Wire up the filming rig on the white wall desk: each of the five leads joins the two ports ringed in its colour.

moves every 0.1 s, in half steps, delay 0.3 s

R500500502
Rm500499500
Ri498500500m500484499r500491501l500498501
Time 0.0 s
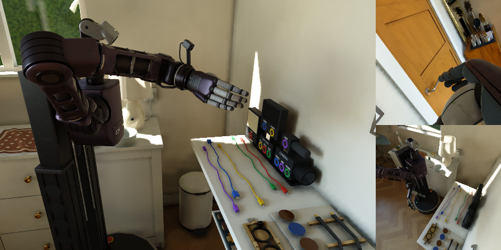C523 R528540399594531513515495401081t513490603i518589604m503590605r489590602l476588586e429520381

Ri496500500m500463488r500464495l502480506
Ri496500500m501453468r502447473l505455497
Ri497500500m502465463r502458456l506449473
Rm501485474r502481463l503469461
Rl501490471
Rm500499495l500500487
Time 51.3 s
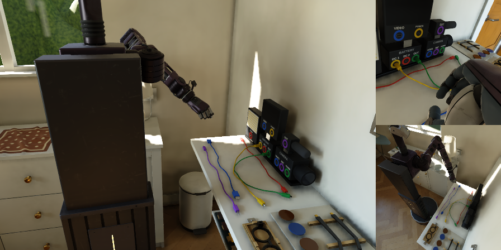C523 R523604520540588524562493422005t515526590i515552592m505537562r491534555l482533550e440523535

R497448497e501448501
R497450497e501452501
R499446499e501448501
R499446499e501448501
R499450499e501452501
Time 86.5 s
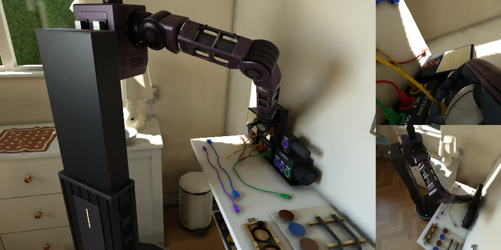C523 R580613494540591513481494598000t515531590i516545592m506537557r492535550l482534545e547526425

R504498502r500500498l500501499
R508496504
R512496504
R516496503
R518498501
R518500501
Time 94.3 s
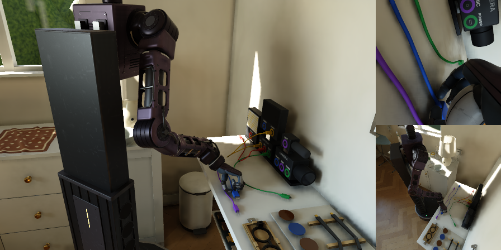C523 R543647440513586450599493515004t513528590i515551592m505537562r492534555l482533550e474576416

Ri501495500
Rt501503500i501495500
Rt500500499i500498499
Rt501504497i501495497m500500498r500500498l501500498
Rt501505497i501494497m500500497
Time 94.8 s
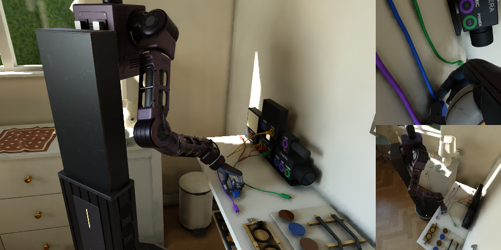C523 R544647440513586450599493515000t514531591i516547592m505537562r492534555l482533550e474576416

Rr500500497
Rm500500497l501500498
Rr500500498
Rm500500497r500500498l500500498
R498500502
R500486502m500500497r500500498l500500498
R506472504498496502500
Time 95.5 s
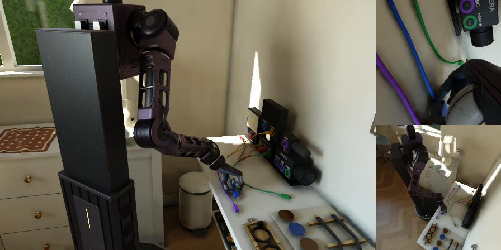C523 R544647440513586450599493515000t514531590i516547592m505537557r492534552l483533547e474576416

R516462507498482502500t501504498m500500498r500500498l500500498
R522466509500466500500t501503499i501497499m500501499r499501499l500501499e530468453
R526472511502456500500m500500501l500501500
R527476515502454500500m500500502r499501501l500501501
R529478519500454502500i500497498r500501501
R529482521500456502500
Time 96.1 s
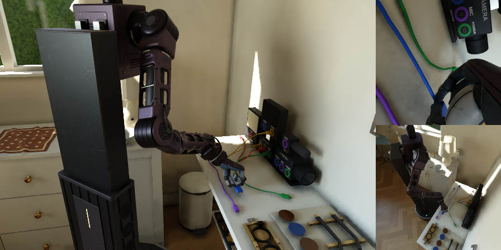C523 R547641441519585452596494528000t514531591i516546592m505537554r492534549l482534544e478571409

R531486523500454502500
R529488523502456500500
R529490527502454500500
R529492529502456502500
R527494531500454502500
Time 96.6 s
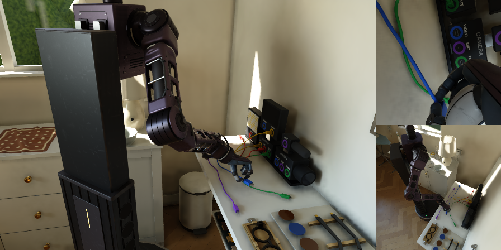C523 R554637445533586461582495558000t515531591i516546592m505537556r492535550l482534545e487564402

R525496531500456502500
R523496533500456500500
R523498535500456500500
R521500535500454500500
R521500535502454502500
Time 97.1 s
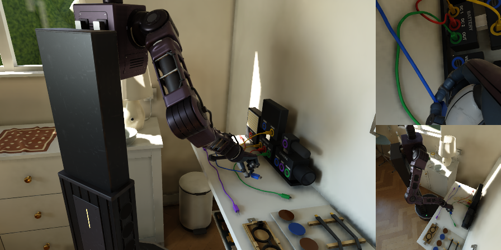C523 R561636452544587476556495583000t515531591i516547592m505537556r492535550l482534545e500557399

R521500537502454502500
R521500537502456502500
R519502537500456502500
R519504537500456502500
R521504537500456502500
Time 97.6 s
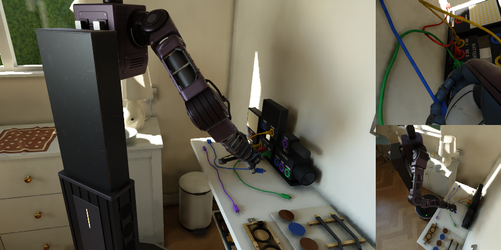C523 R566636460549587494522495597000t515531591i516547592m505537556r492535550l482534545e512552401

R523504535500458500500
R537506539500470500500
R546508544
R551506538
R541502525
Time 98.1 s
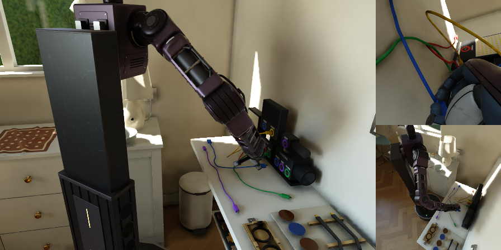C523 R571637469547587511487495599000t515531591i516546592m505537556r492535550l482534545e523551409

R524500511
hold
R500498500
hold
hold
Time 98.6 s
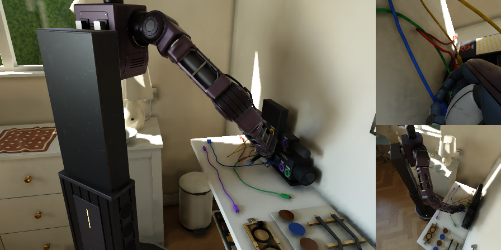C523 R581638476546588514481494598000t515531591i516546592m505537556r492535550l482534545e529553419

R502500504502500500500
R506500504
R508500504
R506498504
R506500504
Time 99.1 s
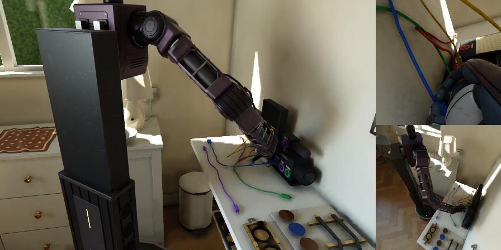C523 R581638476546587514481494598000t515531591i516546592m505537556r492535550l482534545e529554420

R508498504
R510498502
R512498502
hold
Rt499504498i500496498
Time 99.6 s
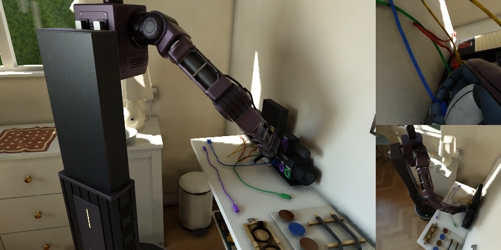C523 R583638476546587515481493598000t515531591i516546592m505537556r492535550l482534545e530554421

Rt499505498i500495498
Rm500500499r500500499l500500499
Ri501494497m500500498r500501498
R508498502t500506497l500501498
R514496502m500501498r500501498
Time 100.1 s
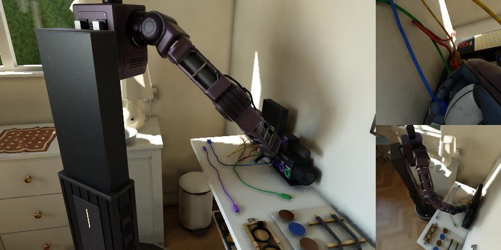C523 R584638477546587515481493598000t516531590i515547592m505537556r492535550l482534545e530555422

R518496503
R520496503
R522498501
R526498501
R528498501
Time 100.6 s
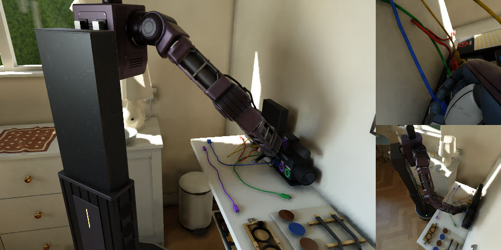C523 R584638477546588515480493598000t516531590i516547591m505538553r492536547l482535543e531555422

R526498503
R528496501
hold
R522496501
R512496500
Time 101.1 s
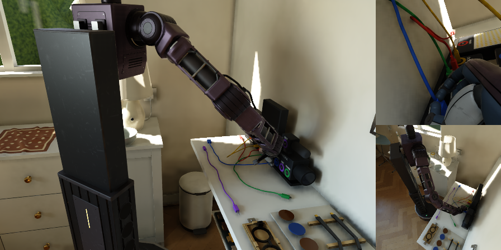C523 R585638477545588516480493598000t516531590i516546591m505538553r492536547l482535543e531555425

R506496502
hold
hold
hold
R506496502t500504498i501495498
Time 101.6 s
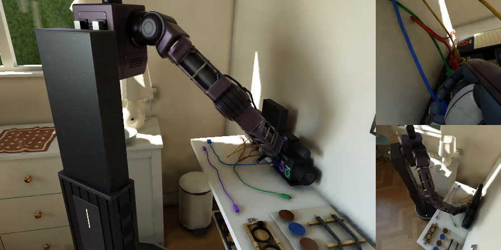C523 R585638477546588515480493598000t516531590i516547591m505538553r492536547l482535543e531555424

R504492500t499501499i500499499m500500502r500499503l500500501
R496480498t499497500i500504500m500499507l500499504
R484464495500502500500t499496500i499505500m500500507r500498507l500498504
R462454487500506500500i499505500m500500504
R443454478500512500500m500500502
R439464470500522500500i500501500r500500502l500500501
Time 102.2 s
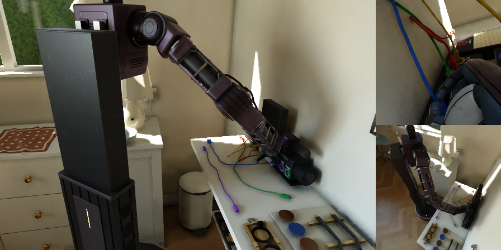C523 R585636476546587515481493598000t515530590i516549591m505537557r492535550l482534545e531552420

R445474468500534500500m500500502l501500501
R453484464500542500500l501500501
R455488462500544498500m500500501l501499502
R457492458498544498500l500500501e449504458
R456494456498544498500l500500501e447506464
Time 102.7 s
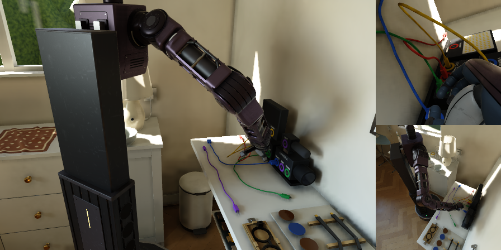C523 R574628470548587507498494600005t515527590i515552592m505537561r492534555l482533548e525543405

R458498456498544498500l500500501e445510468
R460500457500544498500
R462500457500544498500
R462502455500544500500
R462504453498544500500
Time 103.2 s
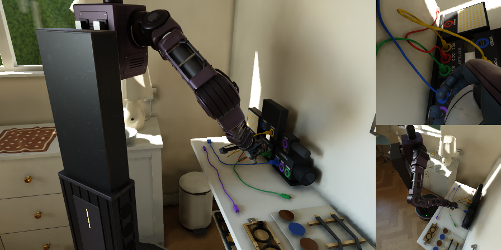C523 R565626460548587491529494595005t515527590i515553592m505537562r492534556l482533550e515544398

R464504453498544500500
R466504453498544498500
R466506453498544498500e438522498
R466510453498544498500
R468510453498544498500
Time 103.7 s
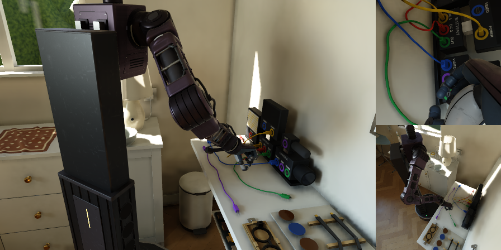C523 R555627447541587473563494577005t515527590i515553592m505537562r492534556l482533550e496550393

R468512453498544500500
R470514453498544500500
R470518453498544500500
R474522455498544498500
R477526463498540498500e467528523
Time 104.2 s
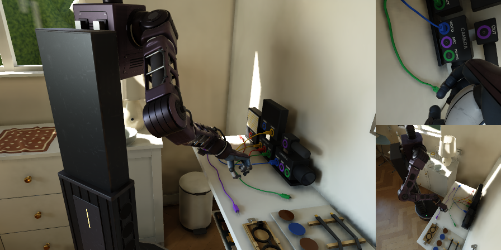C523 R547629435530586459586494550005t515527590i515553592m505537562r492534556l482533550e482556394

R483530473498534498500
R491522486500522500500
R496510496
hold
hold
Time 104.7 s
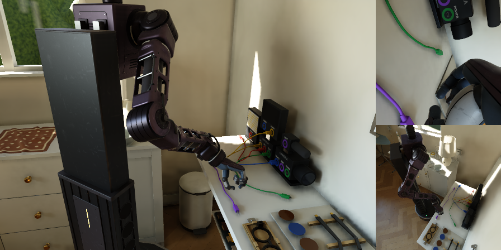C523 R542634426517586451597493523005t515527590i515553592m505537562r492534556l482533550e475561398

R496518498498500500500
R494538492
R494552490
R496550490
R496542492
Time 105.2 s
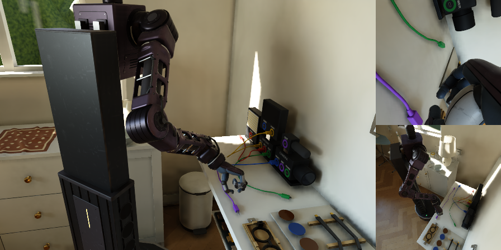C523 R541637424515585450598494518005t515527590i515553592m505537562r492534556l482533550e474563400

R498530494
R498516500
hold
hold
Rt501499501i500499500
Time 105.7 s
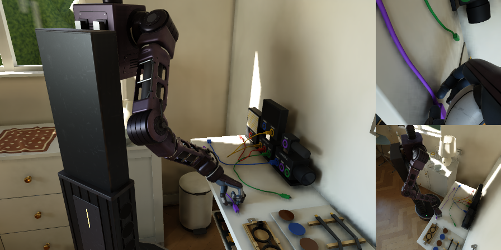C523 R540647422515585450598494518005t514527590i515553592m505537562r492534556l482533550e473567404

hold
Rt500503501i500495500
hold
Ri501495500
Rt501503500i501495500
Ri501495500
Rt501503500
Rt501501499i500498499
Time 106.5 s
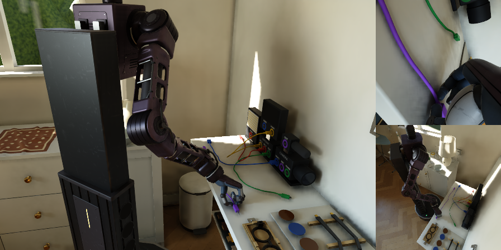C523 R540647422515585450598494518000t514530590i515549592m505537562r492534556l482533550e473567404

Rt501504498i501495498m500500498r500500498l500500498
Rt501505497i501494497m500500497l501500498
Rr500500497
Rm500500497l501500498
Rr500500498
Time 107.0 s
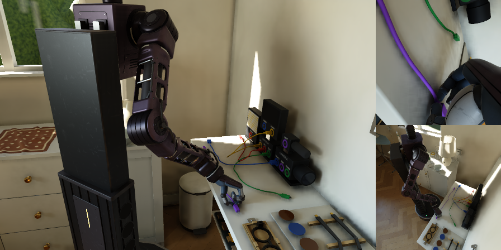C523 R541647422515585450598493518000t514531590i516547591m505537561r492534555l482533549e473567404

hold
R498500502m500500497r500500498l500500498
R504486502
R510472504500494502500
R520462509500482500500t501504498i501495498m500500498r500500498l500501498
R526464511500468500500t501503499i500497499m500500499r500501498l500501499
R533470515500458500500m500500501r499501499e545458460
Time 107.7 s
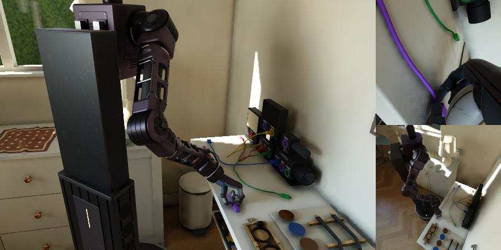C523 R541646422515585450598494518000t514531590i516546592m505537555r492533551l483533545e474566403

R537474519500454502500m500500502r499501501l500500501
R537480523500454502500m500500502
R537482525500456502500
R537486529500454500500
R537488531500454500500
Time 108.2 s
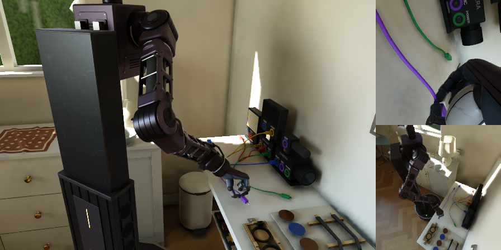C523 R548639425527586456589495545000t514531591i515546592m505537555r491534550l482534545e483557395

R533492533502456500500
R533492535502456502500
R531494537500456502500
R529494539500454502500
R527496541500454502500
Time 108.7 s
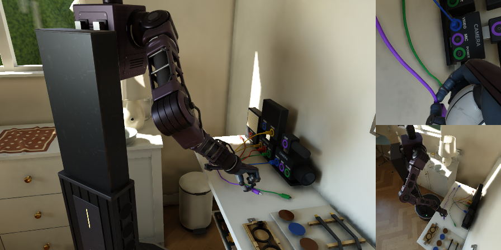C523 R556636431539586468570495571000t514531591i515546592m505537556r491535550l482534545e492552393

R525498541502454502500
R522500543502456500500
R522500545502456500500
R520500545500456500500
R520500545500456502500
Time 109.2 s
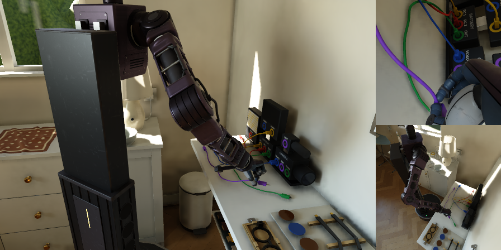C523 R563635440547587484540495592000t514531591i515546592m505537556r491535550l482534545e502549394

R518502545500456502500
R520504547500456502500e533522537
R522506549500458502500e534524543
R526506553500462502500
R536504553500476500500
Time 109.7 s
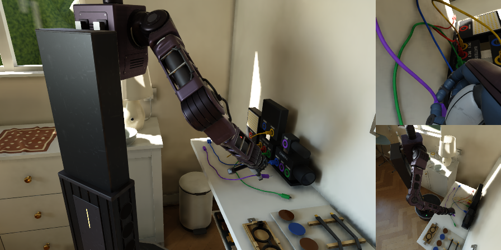C523 R569636451549587502505495600000t514531591i515546592m505537556r491535550l482534545e509552399

R546506554
R549504542
R539502527
R524500513
hold
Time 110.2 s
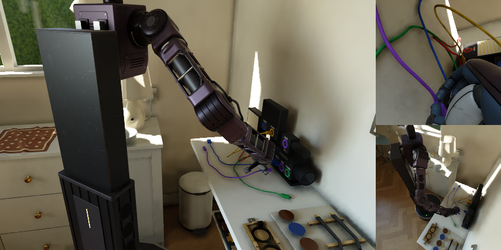C523 R576638462547587514480495598000t514531591i515546592m505537556r491535550l482534545e518557410

hold
hold
hold
R502498502502500500500
R506498502
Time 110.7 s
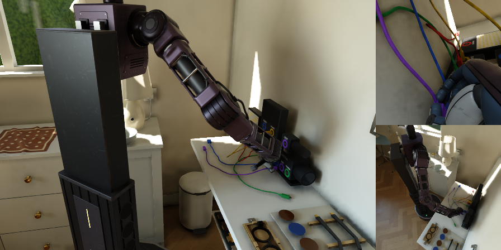C523 R582638466546587514481495598000t514531591i515546592m505537556r491535550l482534545e522558415

R508498502
R508498502
R506498502
R508498502
R508498504
R508498504
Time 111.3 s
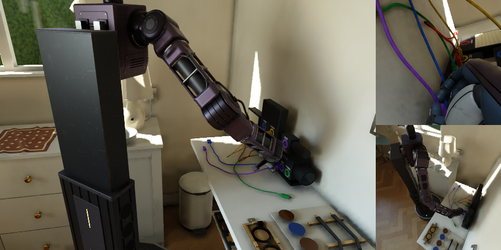C523 R583638466546587515481494598000t514531591i515546592m505537556r491535550l482534545e522559416

hold
hold
Rt500504498i501496498
Rt500505498r500501499
Ri501495497m500500499l500501499
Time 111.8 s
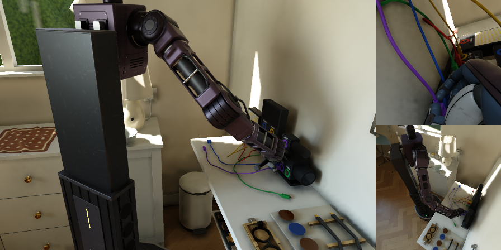C523 R585638466546587515481494598000t515531591i515546592m505537556r491535550l482534545e523559418

R504498502t500506497i501494497m500500498r500501498
R508498504l500501499
R510498504m500501498r500501498l500500499
R514498504l500500499
R514500504
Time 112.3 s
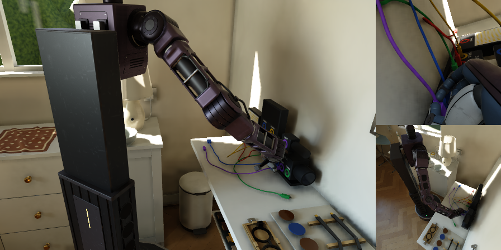C523 R585638466546587515481494598000t515531591i516546592m505537555r491535549l482535544e523559418

R514500504
R516498505
R518498503
R522498503
R524498503
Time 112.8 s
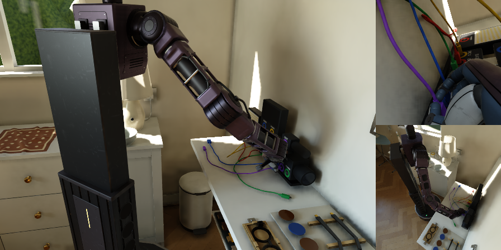C523 R586638467546588515480494598000t516531590i516546592m505538553r491536547l481535543e524559420

R522498503
R524496503
R526498503
hold
R520498501
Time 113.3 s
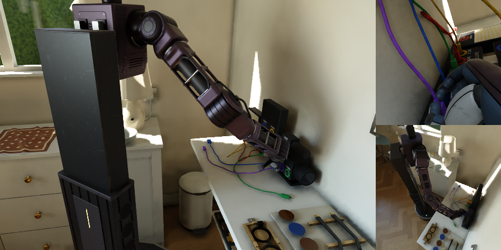C523 R587638467546588515480494598000t516531590i516546591m505538553r491536547l481535543e526560422

R510496500
R504496502
hold
hold
hold
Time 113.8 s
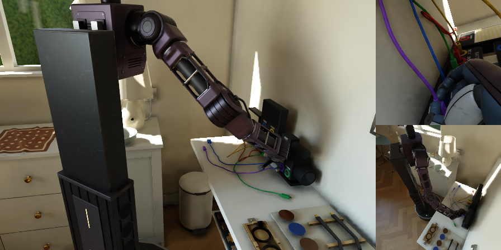C523 R587638467546588515480494598000t516531590i516547591m505538553r491536547l481535543e525560422

R504496502t499505498
R502494500t499503498i500497498m500499502r500499501l501500501
R494480498t499499499i500502499m500498506r500499502l501498503
R484466495500502500500t499496500i499505500m500500506r500498507l501498506
R465450485500510500500t499496501i499505500m500500505
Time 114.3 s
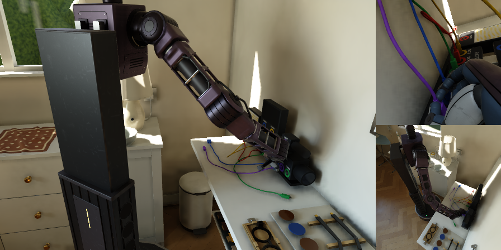C523 R587638467546588515480494598000t516531590i516547592m505538553r491536547l482535543e525559421

R449446470500522498500m500500504
R450454446500532498500r500500502
R465470423500538496500t500499500l500500501
R491492408500542496500r500500501
R513510404500542496500
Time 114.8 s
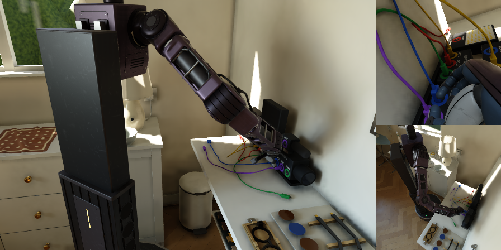C523 R580628461548587509492494599005t515527591i515552592m505537561r492534554l482533549e521548405

R527526417500538498500
R528534433498534498500
R522538457498528498500
R513536476498520498500
R506524492500512498500
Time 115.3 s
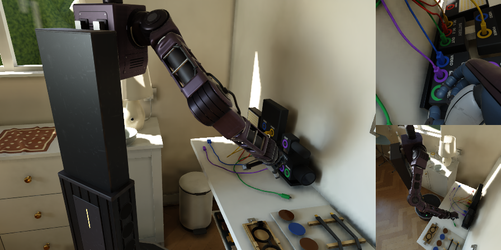C523 R582631440550586494523494597006t515527591i515553592m505537562r492534555l482533550e512550399

hold
R500500502
hold
R498500502
R498510502498506500500
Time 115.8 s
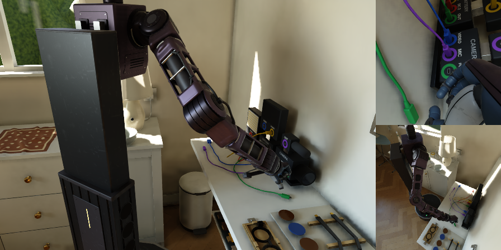C523 R584635437551585489532493595006t515526591i515553592m505537562r492534555l482533550e510555402

R496530504498516500500
R498546504498522500500
R498552504500522500500
R502544502500514500500
R500536502
R500522502
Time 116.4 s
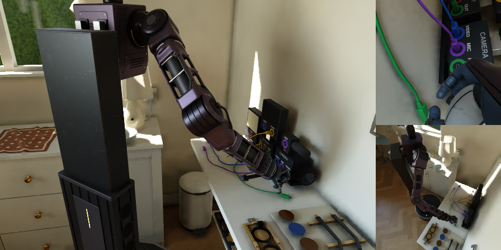C523 R584641437549585483541494591006t515526591i515553592m505537562r492534555l482533550e509558405

hold
hold
Ri500499500
hold
Rt501504501i501495500
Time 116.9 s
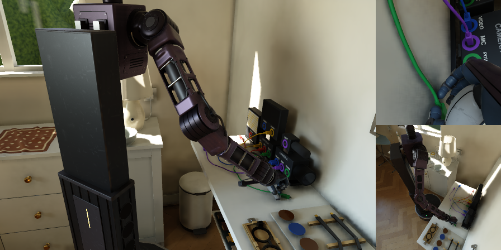C523 R584647437549585481545494589005t514527590i515553592m505537562r492534555l482533550e507565411

hold
Ri501495500
Rt501502500i501495500
Rt500502500i500495500
Rt500503500i500495500
Rt501501499i500498499
Rt501504497i501495497m500500498r500500498l500500498
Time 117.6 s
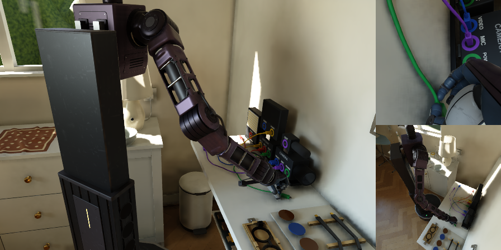C523 R584647437549585481545494589000t514531590i516547592m505537562r492534555l482533550e507565411

Rt501505497i501494497m500500497l501500498
Rr500500498
Rm500500497r500500498l501501498
Rr500500498
hold
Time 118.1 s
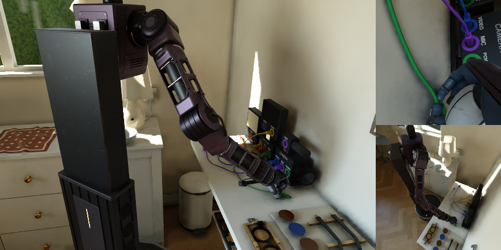C523 R584647437548585482545494589000t514531590i516547591m506537560r492534554l482533549e507565411

Rm500500497r500500498l500500498
R498494498
R496480498
R492464500498494500500m500500498r500500498l500500498
R484452503500482500500t501504498i501496498m500501498
R474452509500470502500t501503499i500497499m500501500r500501499l500501499
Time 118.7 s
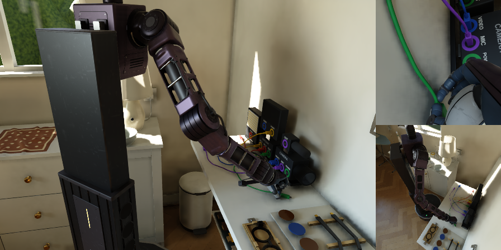C523 R584647437548586481545494589000t514530590i516546592m506537555r492534550l482533545e507565411

R463458515500462502500m500500502l500501501
R461468523500460502500r500501501e489478476
R461480533500458502500t501504498i501496498e492492488
R470490543500460504500i501497498
R482500549500460504500t501503499m500500501
